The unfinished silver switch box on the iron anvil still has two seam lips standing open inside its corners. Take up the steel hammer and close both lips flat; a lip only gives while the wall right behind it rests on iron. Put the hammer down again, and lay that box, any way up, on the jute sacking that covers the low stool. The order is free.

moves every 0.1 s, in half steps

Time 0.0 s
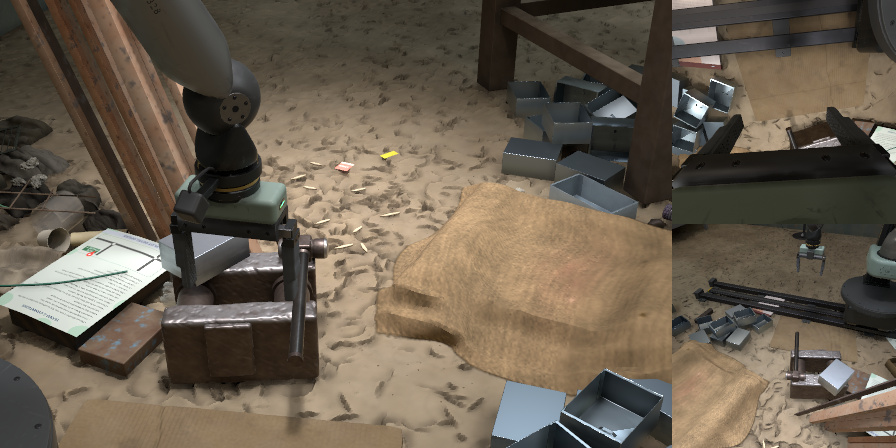C531 R469642450500600500403500524110e424507430

hold
R492506512504502498500
R480514530510504494500
R466524553518508490500
R456532570523512488500
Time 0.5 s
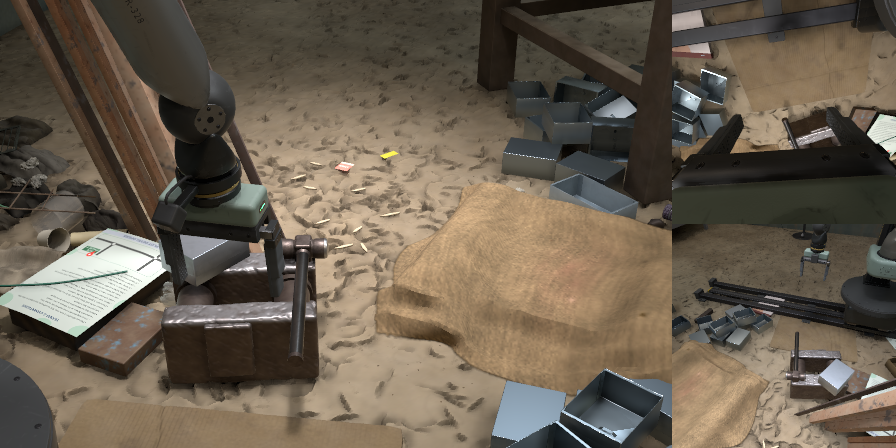C531 R464645456504600508404502527110e424507431

R448536578527512487500
R447534581529512486500
R447534581526512485500
R447536581526512485500
R447534581529512486500
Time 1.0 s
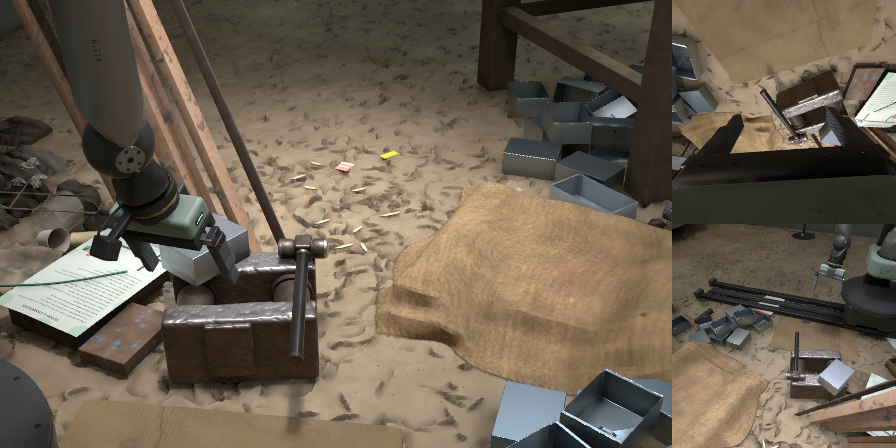C531 R448656481521592533409507541110e430512440

R449534580529512486500
R449534580529512486500
R448534578529512486500
R448532578526512485500
R449532580526512485500e543612573
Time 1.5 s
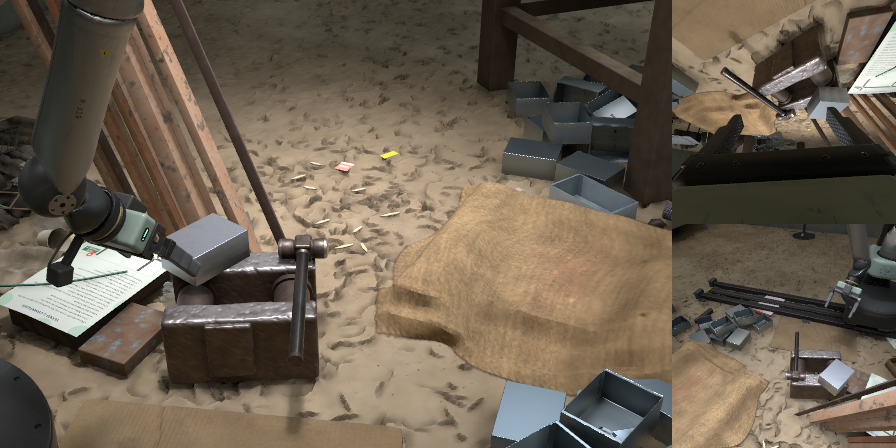C531 R433665503538577552415506553110e442533457

R449532580528512484500
R448532578528514484500
R448532578529512486500
R450532577529512486500e489632578
R455536575524512486500e481622569
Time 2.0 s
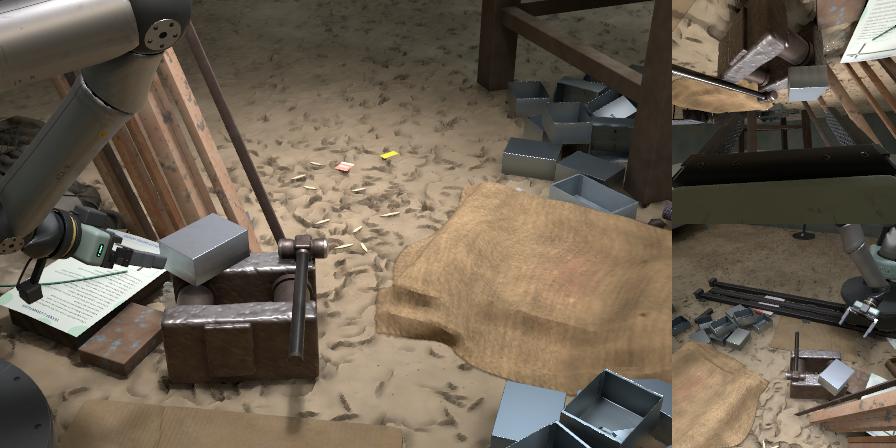C531 R419674524554555563423502564110e446568480

R467542572519510488500
R484552572514506492500
R499560572
R508558562504500498500
R511546547e488534512
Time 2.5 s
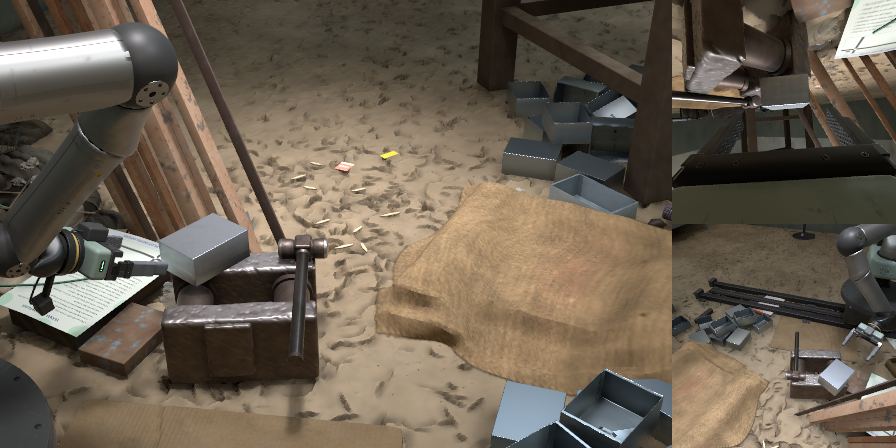C531 R417689543560546565426500567110e438590492

R508530529e495518504
R503512512e498508501
hold
hold
R501500502
R508504508
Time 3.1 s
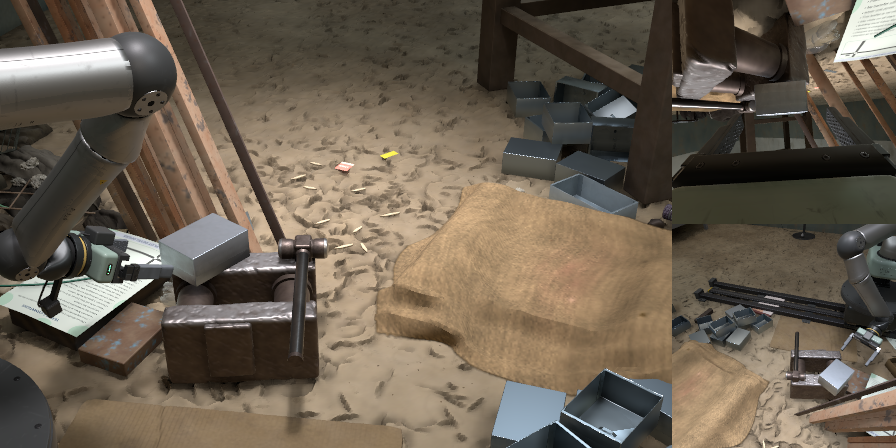C531 R418691545559547566426500567110e437593493

R514508514
R524514521
R528518525
R529518527
R531518528
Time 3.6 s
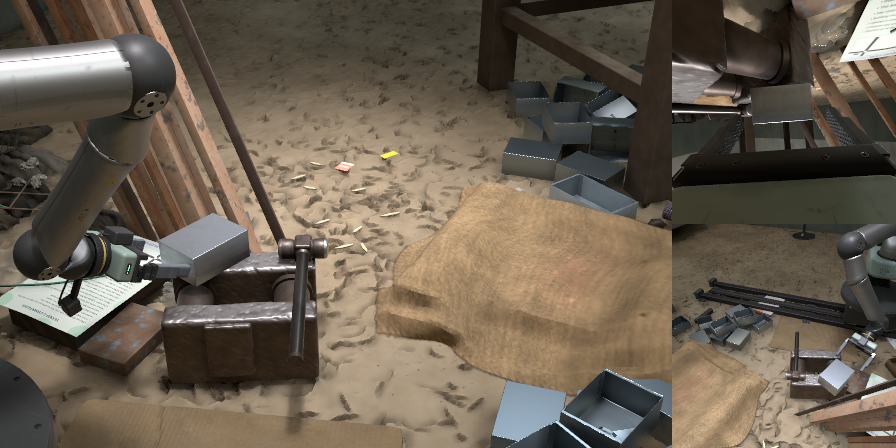C531 R424695551559547566426500567110e436593493

R531518528
R529518527e504506494
R524514522
R520510516
hold
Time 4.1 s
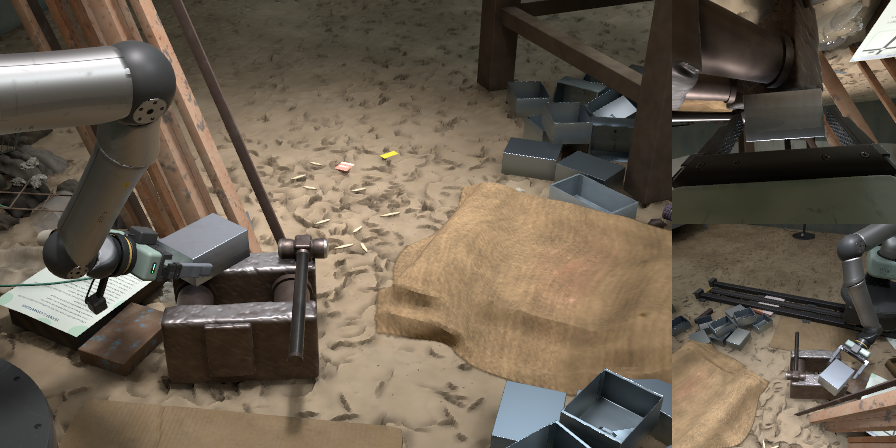C531 R432700558559547566426500567110e436595493

R503502501
hold
hold
R500500500499500503460
R500500500498500501460
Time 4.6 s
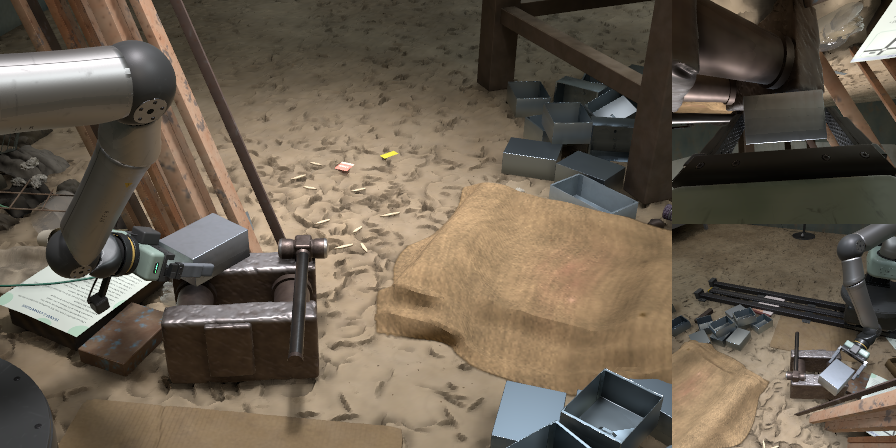C531 R432700558559547565426500567093e436595493

R500498500500500500460
R500500500500500500490
R500500500500500500490
R500500500500500500490
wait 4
R500484500
R500468500
R500452500499500498500
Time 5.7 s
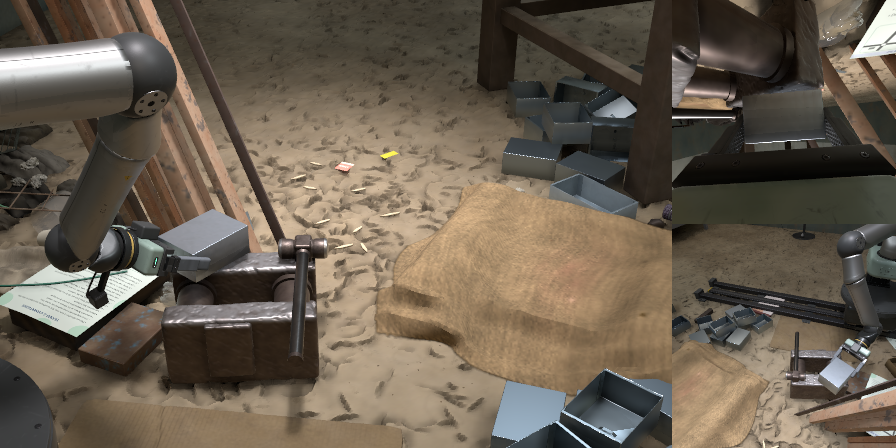C531 R432696558559548565426500567092e437592493

R499448498497500497500
R497454493492502492500e500460504
R497466488486504486500e490474513
R495478483478506483500
R493484479474508480500
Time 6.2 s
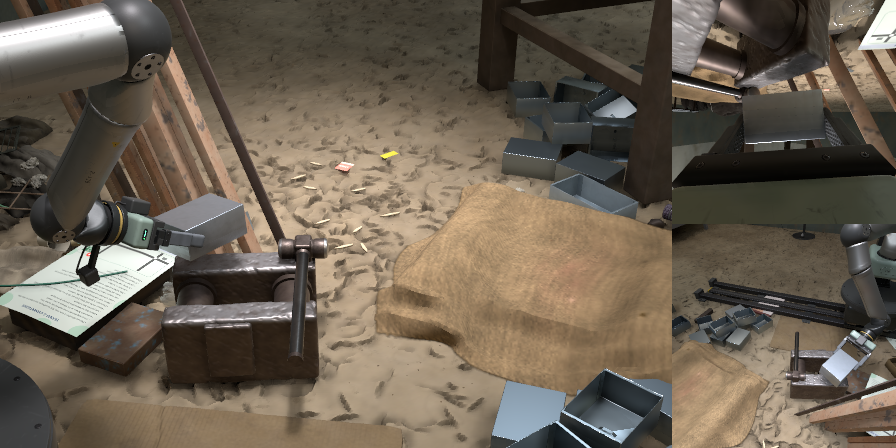C531 R431686555565550558428514568092e436581495

R495488476473508481500
R495488476473508481500
R495486478474508478500
R493488477472508479500e470500527
R493488477472508479500e473502524
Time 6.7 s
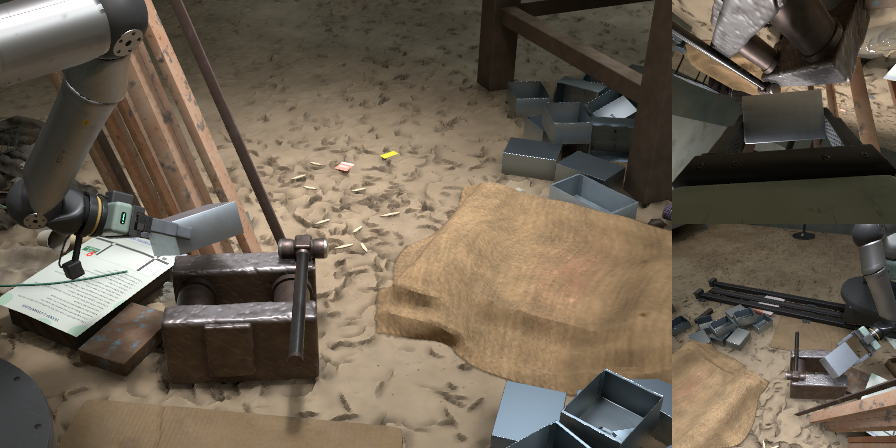C531 R429683549578550539439545565092e428578503

R495486476472508479500
R493486477473508481500
R493488477473508481500
R495490476474506478500
R494494474474506478500
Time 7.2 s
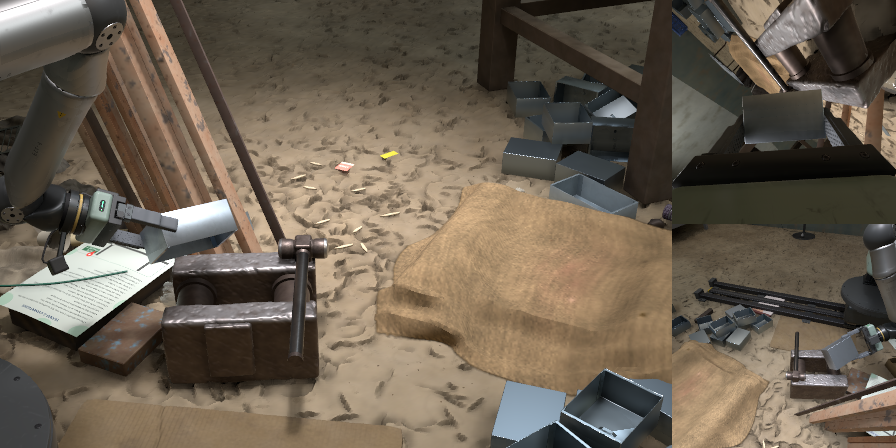C531 R428679542589542520454571553092e419578510

R496496474473508481500
R496498474473508481500e463516526
R495502472472508479500e450514531
R495504472472508479500e440516533
R495506472474508480500e441520529
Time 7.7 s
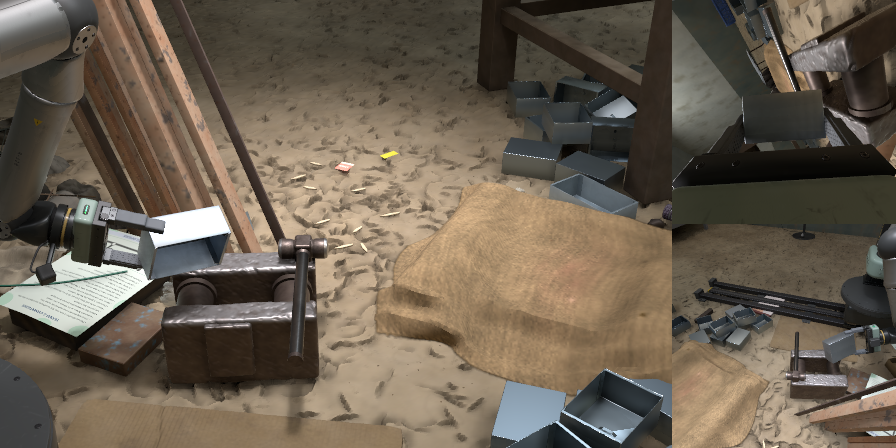C531 R426680534596527504473590533092e408583517

R495508472474508480500e438524528
R496512469472506479500e439532525
R494512470472506479500e443536519
R495510472473508481500e442538516
R496516474475508482500e444536512
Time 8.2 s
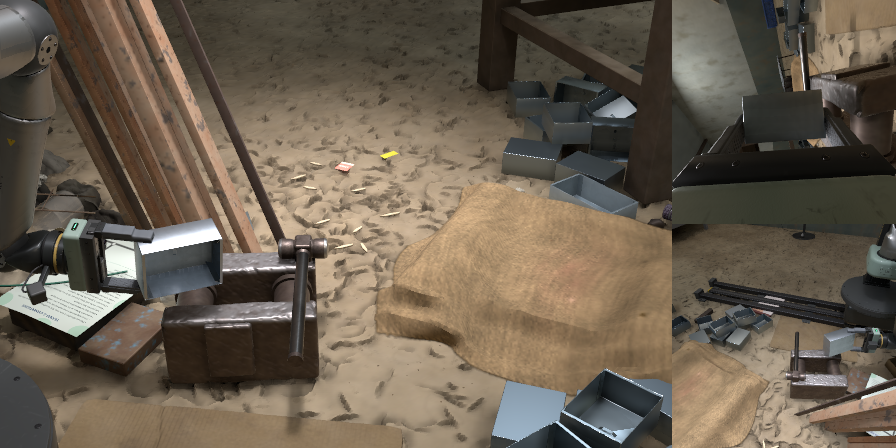C531 R425683526599508492493599509092e391591523

R496524480482504488500e447540509
R497526488491502493500e455534506
R498526496496502495500e464530502
R499524498e474524500
R500512500e483512501
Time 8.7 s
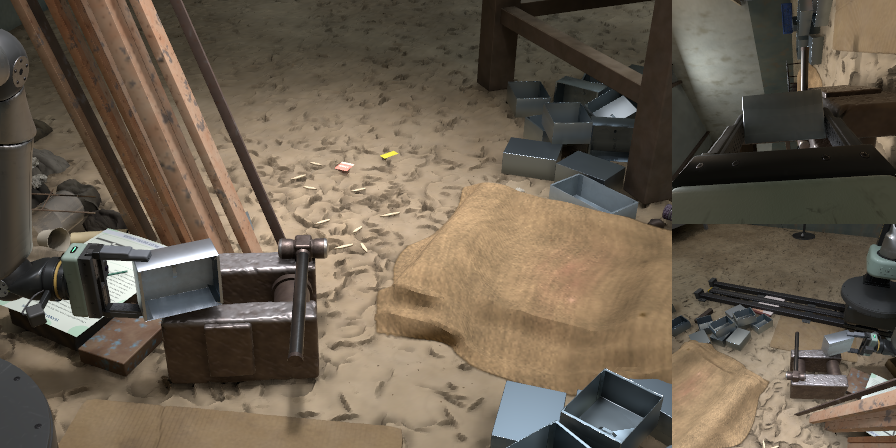C531 R425690523599500489500600500092e380600524

Re494504500
hold
hold
R500500500
R497504499
R494506500
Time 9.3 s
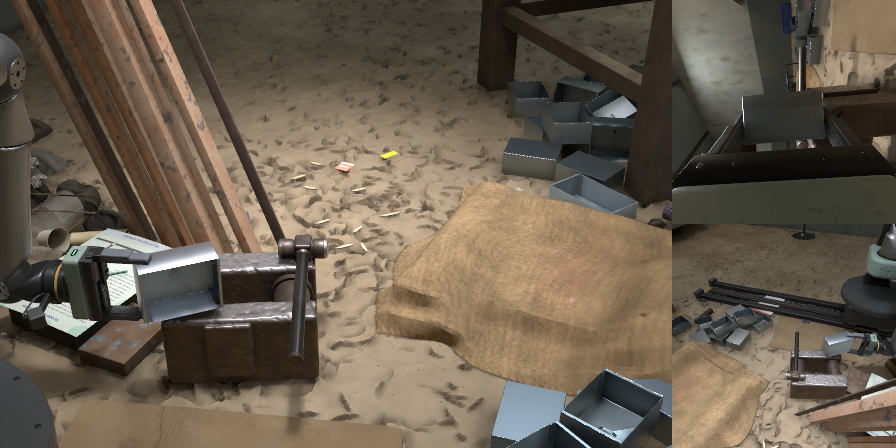C531 R425691523599501489499600500092e379601524

R494508500
R496508500
R497510499
R500510500
R500508500
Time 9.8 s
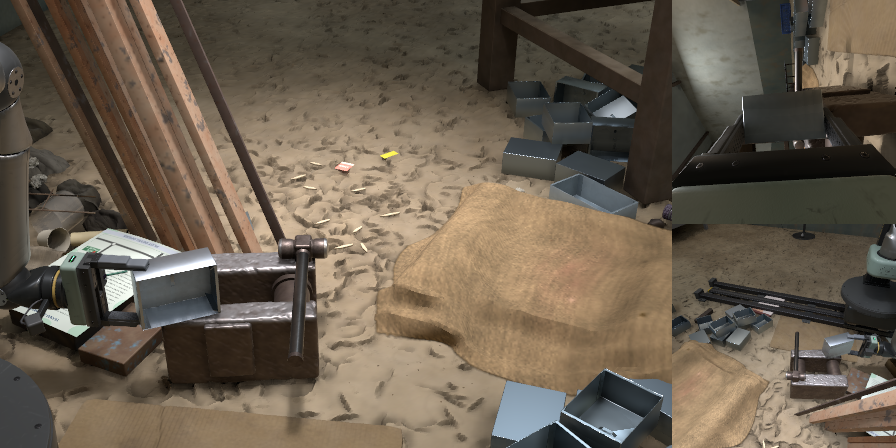C531 R424693523599501489499600500092e378604524

R500508500
R500506500
R500504500
R500504500
R500504500
